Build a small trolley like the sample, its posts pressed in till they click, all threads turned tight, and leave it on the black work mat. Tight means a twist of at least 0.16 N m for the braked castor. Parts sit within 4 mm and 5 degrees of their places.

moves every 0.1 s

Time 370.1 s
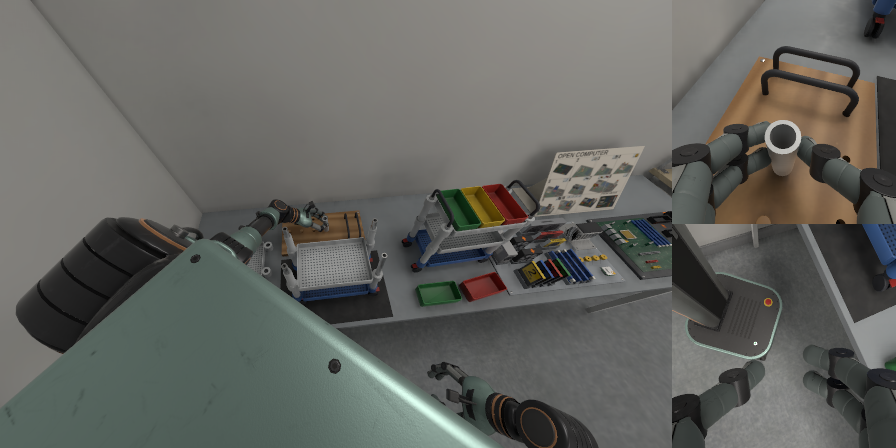C556 R560667246465591522525486596029t500476645i512523646m488523647e549620161 L488699391571564528536500407016t500517644i512484646m488483646e435619308 E533555

hold
hold
L500488499i500515494
L502475498
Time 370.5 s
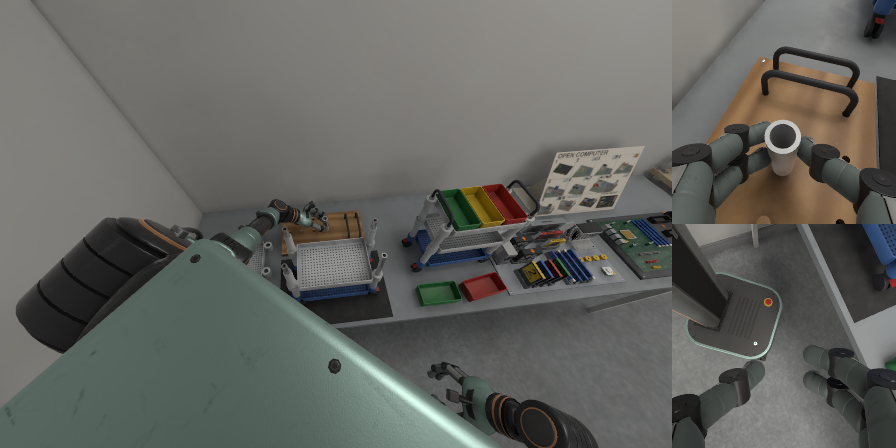C556 R560667246465591522525486596029t500476645i512523646m488523647e549620161 L488698391571564528537500407016t500517644i512484646m488483646e434619307 E533555

L509462496500502499500
L517456493501504498500
L524451490501505497500
L528450488501504498500
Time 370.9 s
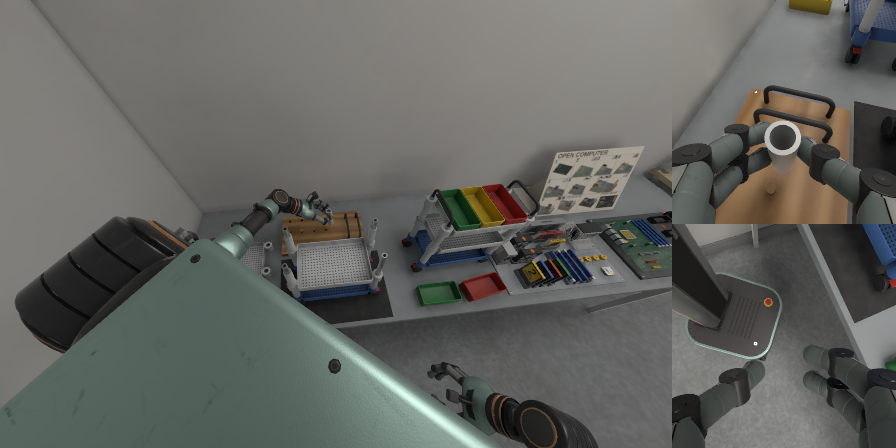C556 R560667246465591522525486596029t500476645i512523646m488523647e549620161 L494681389574563526533500405016t500517644i512484646m488484646e427619302 E533555

L530451486502504498500
L532451485502504497500
L532454483501504497500
L534453482502504498500
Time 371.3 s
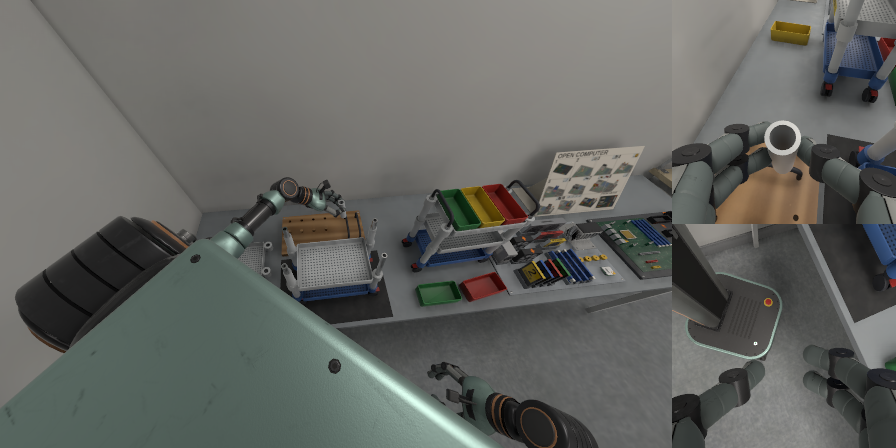C556 R560667246465591522525486596029t500476645i512523646m488523647e549620161 L506662383577560523528501404016t500517644i512485646m488484646e424620300 E533555

L534455480502504498500
L534456479502503498500
L534458477502503498500
L535458475502504498500
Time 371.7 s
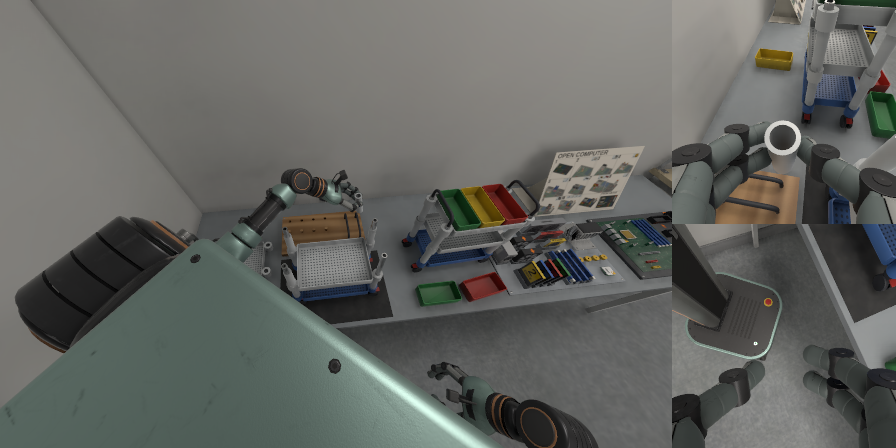C556 R560667246465591522525486596029t500476645i512523646m488523647e549620161 L520644375579558521524504403016t500517644i512485646m488484646e429622299 E533555

L534460472502505498500
L533462469502505498500
L531466465502506499500
L528469460501507500500
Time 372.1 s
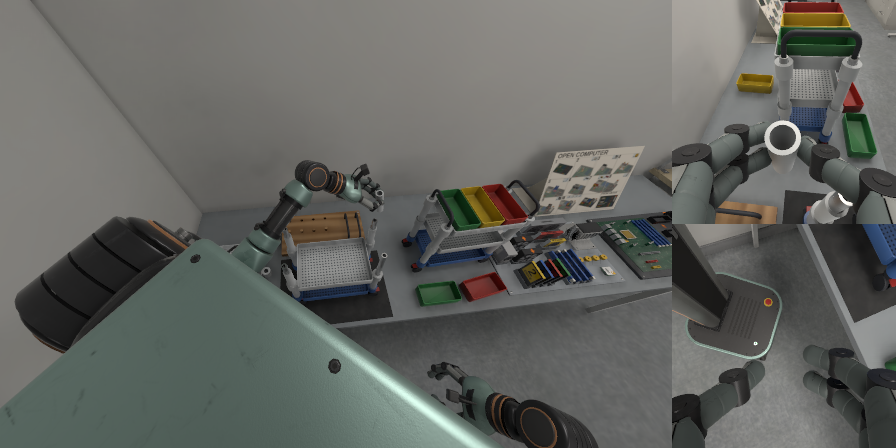C556 R560667246465591522525486596029t500476645i512523646m488523647e548620161 L532630365581556518518506402016t500517644i512485646m488484646e441626295 E533555

L523473454500508501500
L518478450499509501500
L511483445499510503500
L505487444499511504500
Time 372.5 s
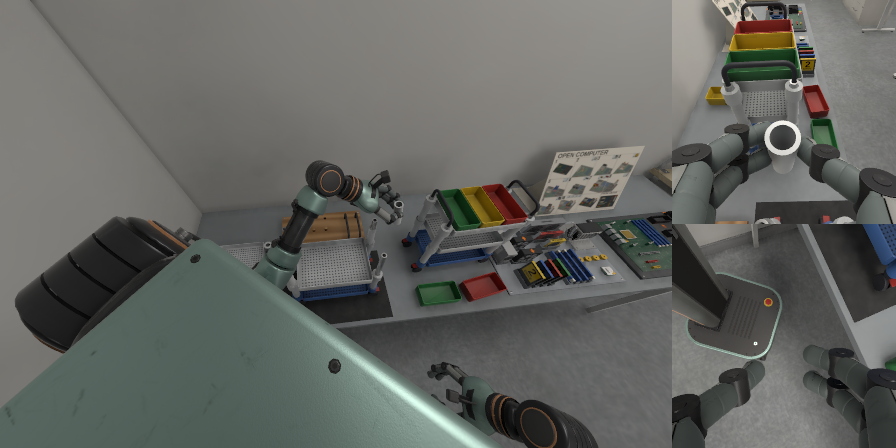C556 R560667246465591522525486596029t500476645i512523646m488523647e548620161 L541620346582557509507506400016t500517644i512485646m488484646e456630285 E533555

L498492447498512506500
L494495451498512507500
L490499462498510507500
L490501473499508506500
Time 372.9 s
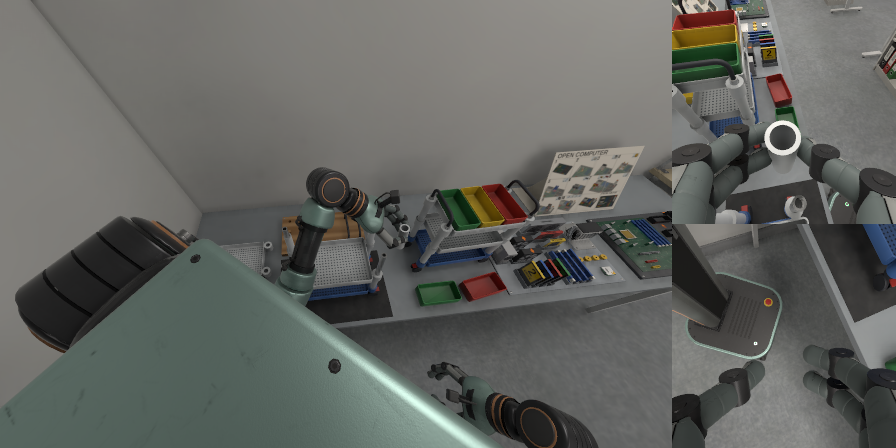C556 R560667247465591522525486596029t500476645i512523646m488523647e548620161 L541617325577564496491504400016t500517644i512485646m488484646e467631272 E533555

L493501486
hold
L498500499499501501500
L499500500
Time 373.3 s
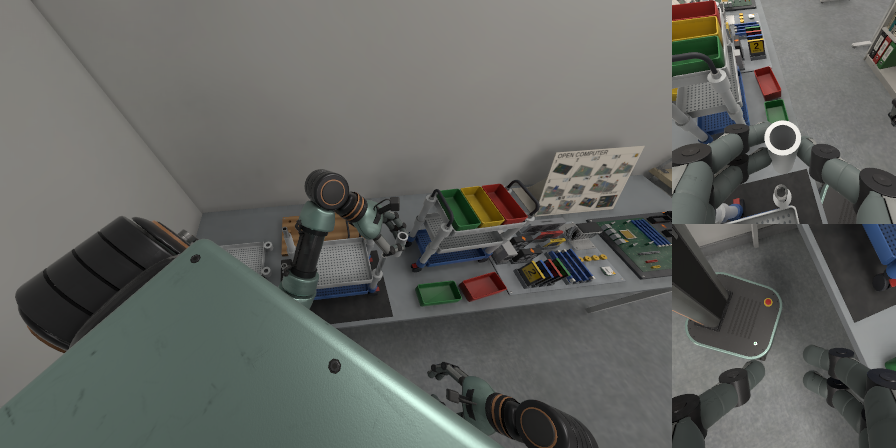C556 R560667247465591522525486596029t500476645i512523646m488523647e548620161 L538618320574567491485503401016t500517644i512485646m488484646e469630270 E533555

hold
L498500500
L491502500501500501500
L484505501501500502500
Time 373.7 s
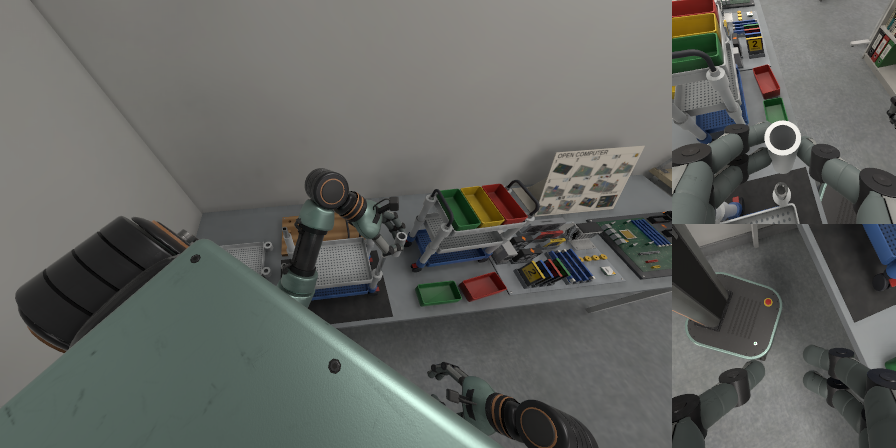C556 R560667247464591522525486596029t500476645i512523646m488523647e548620161 L537619320573568491485503401016t500517644i512485646m488484646e467631272 E533555

L483509502
L487510502500500501500
L492507501
hold
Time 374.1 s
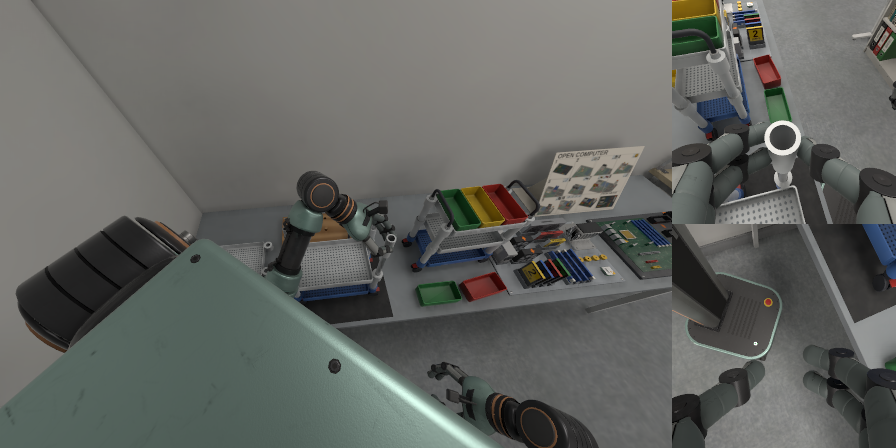C556 R560667246465591522525486596029t500476645i512523646m488523647e549620161 L533622321572569491485503401016t500517644i512485646m488484646e457632274 E533555

hold
hold
L500500499
L500502499
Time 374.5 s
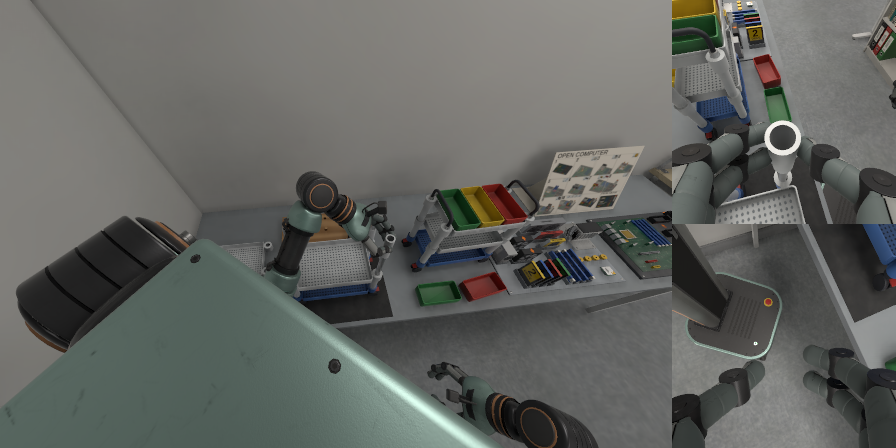C556 R560667247464591522525486596029t500476645i512523646m488523647e548620161 L532623321572569491485503401016t500517644i512485646m488484646e456632274 E533555

L499505499
L499505500
L499499499
hold
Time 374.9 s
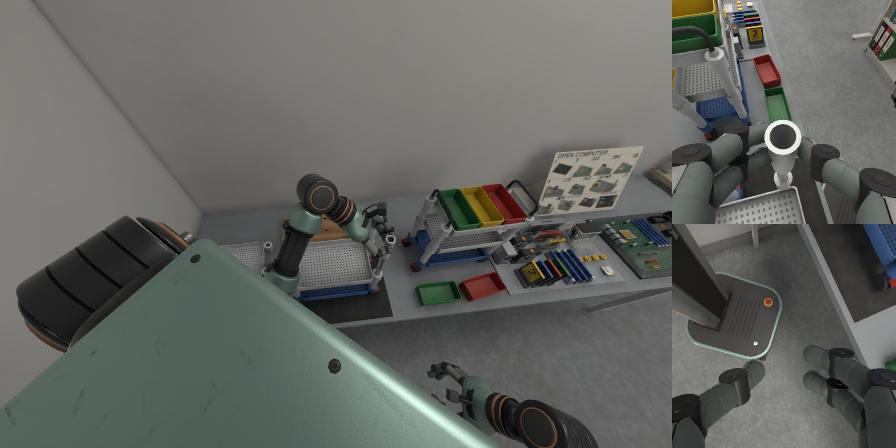C556 R560667247465591522525486596029t500476645i512523646m488523647e549620162 L532624321572569491485503401016t500517644i512485646m488484646e456632274 E533555

L500499500
hold
hold
hold
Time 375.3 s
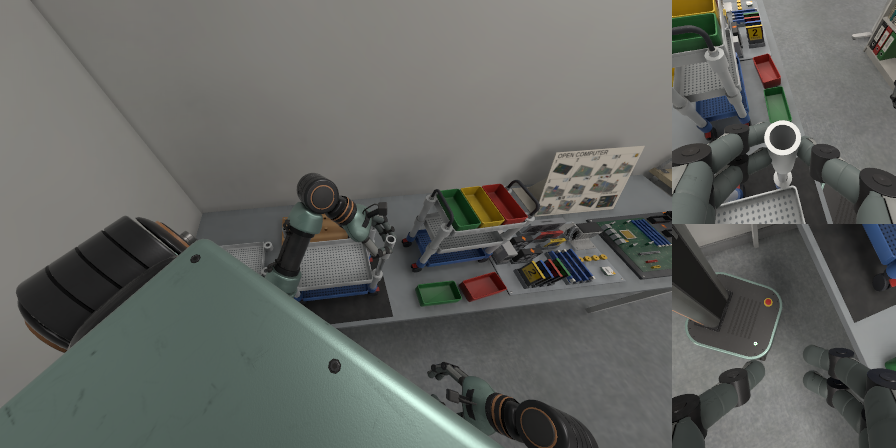C556 R560667247465591522525486596029t500476645i512523646m488523647e548620161 L533623321572569491485503401016t500517644i512485646m488484646e457632273 E533555

hold
L499497500
L499494500
hold
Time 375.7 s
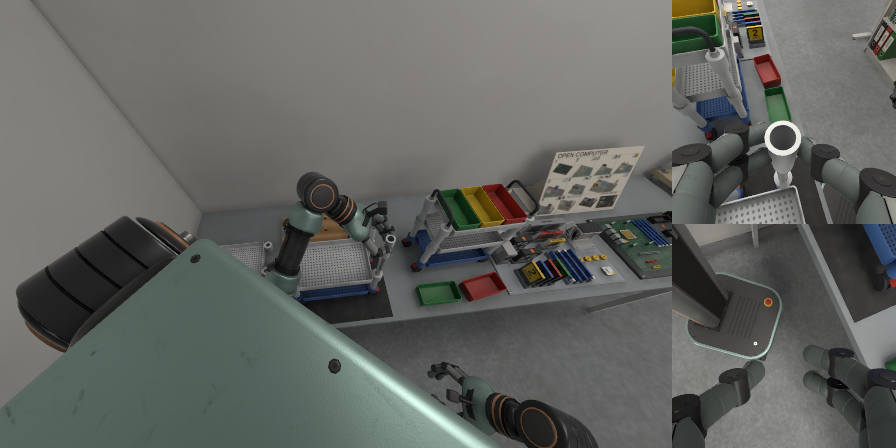C556 R560667247465591522525486596029t500476645i512523646m488523647e548620161 L532623321572569491485503401016t500517644i512485646m488484646e457632274 E533555

hold
L499499499
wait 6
L498500500500499501500
L497501500501499501500
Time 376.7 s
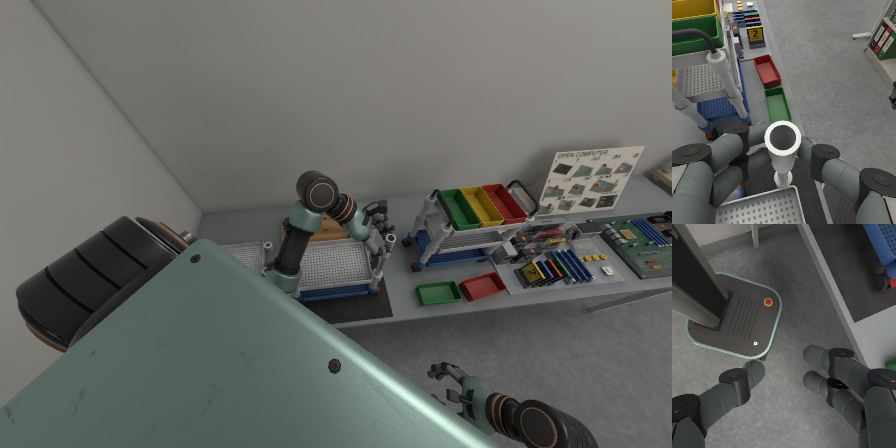C556 R560667247465591522525486596029t500476645i512523646m488523647e548620161 L532622321572569491485503401016t500517644i512485646m488484646e457632274 E533555

L498501499
hold
hold
hold
L499500500
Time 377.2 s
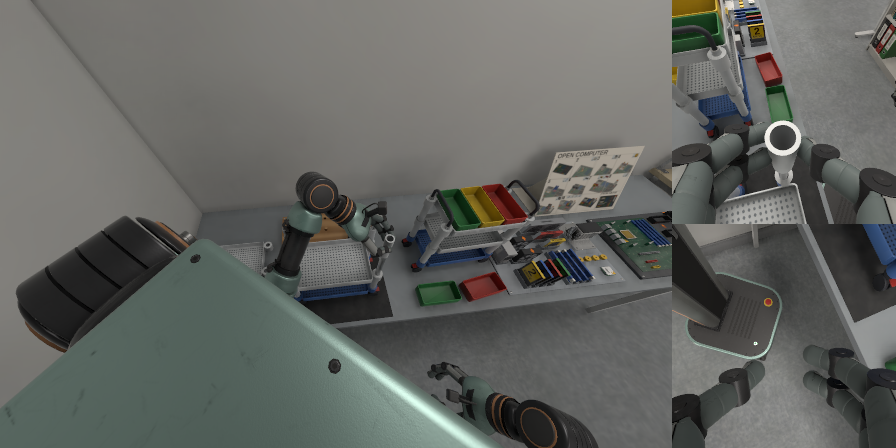C556 R560667247465591522525486596029t500476645i512523646m488523647e548620161 L532623321571570492486503401016t500517644i512485646m488484646e457632273 E533555

L500502500
L500504500
L499505499
L499506499
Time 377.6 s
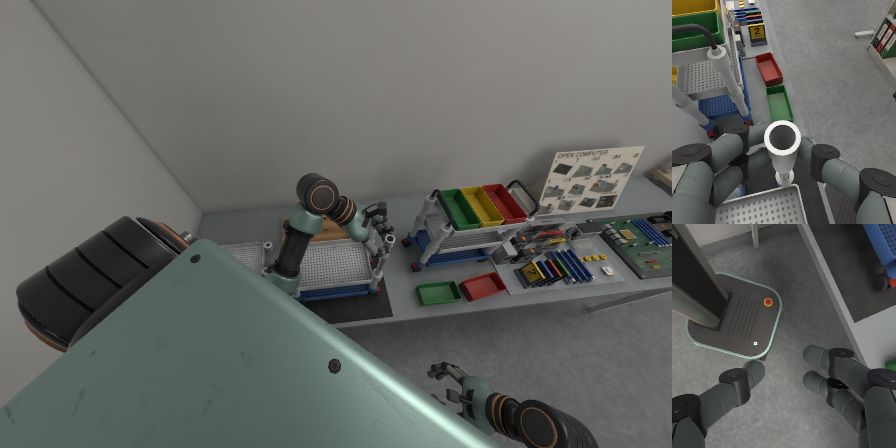C556 R560667247465591522525486596029t500476645i512523646m488523647e548620161 L532624321571570492486504401016t500517644i512485646m488484646e457632273 E533555

L499499499
Lt500482492i500516493
hold
hold
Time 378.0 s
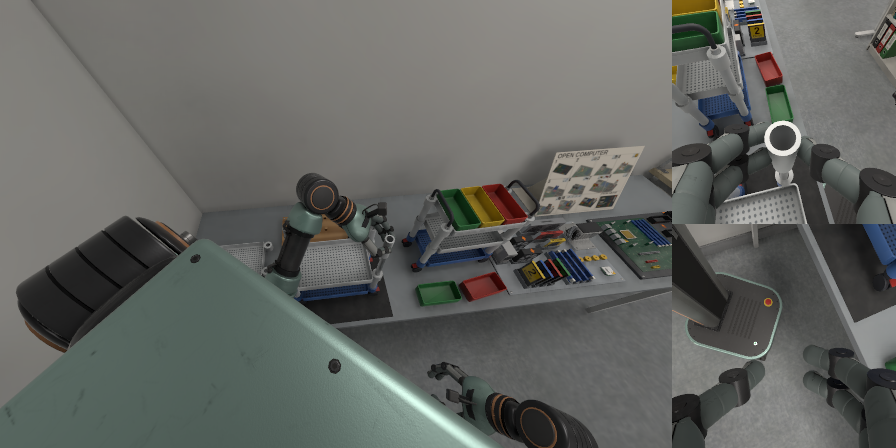C556 R560667247465591522525486596029t500476645i512523646m488523647e548620161 L532623321571570492486504401016t500517644i512485646m488484646e457632273 E533555

hold
hold
L499499500
L499500501
